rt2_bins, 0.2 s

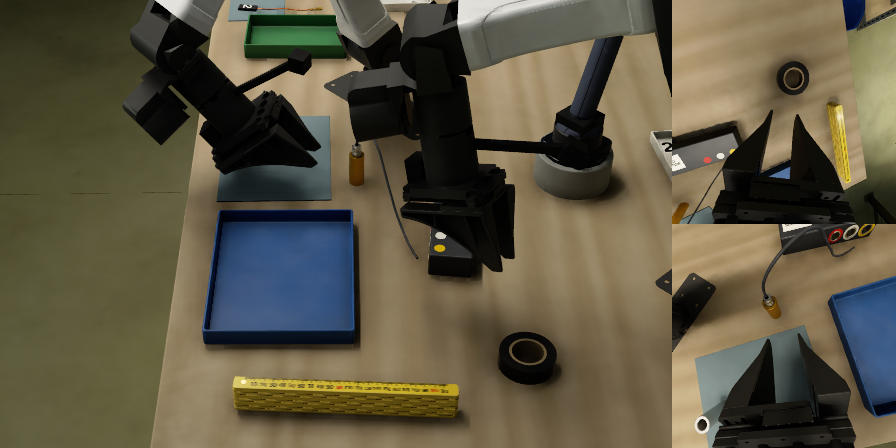R 267 -222 53, -42 49 -76, 74 67 2, 35. L 295 128 112, 5 32 -95, 95 29 15, 29. Camera 1030 696 884, -52 -59 -62, -75 66 -1

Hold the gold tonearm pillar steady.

0 128 128 128 128 129 127 136 121 118 129 134 128 100 167
